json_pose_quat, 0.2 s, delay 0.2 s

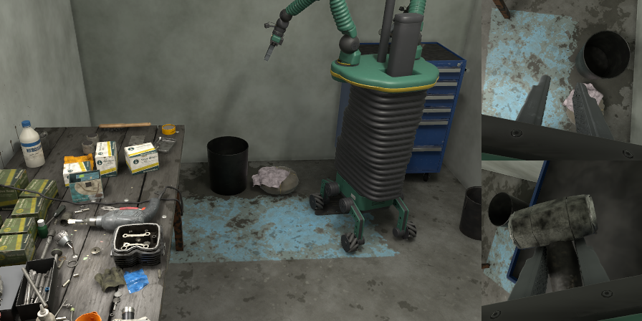R 488 -343 276, 33 48 -82, 33 -87 -37, 33. L 332 563 256, 14 35 -92, 92 -39 0, 30. Base. Camera -2153 1517 1048, 83 -27 -49, -30 -95 0
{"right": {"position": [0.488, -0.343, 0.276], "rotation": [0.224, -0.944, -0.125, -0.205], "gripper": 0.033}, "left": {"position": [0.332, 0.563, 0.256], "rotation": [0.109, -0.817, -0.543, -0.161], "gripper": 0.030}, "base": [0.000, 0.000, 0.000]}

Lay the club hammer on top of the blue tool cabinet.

{"right": {"position": [0.474, -0.368, 0.287], "rotation": [0.096, -0.955, -0.182, -0.212], "gripper": 0.001}, "left": {"position": [0.331, 0.563, 0.256]}}
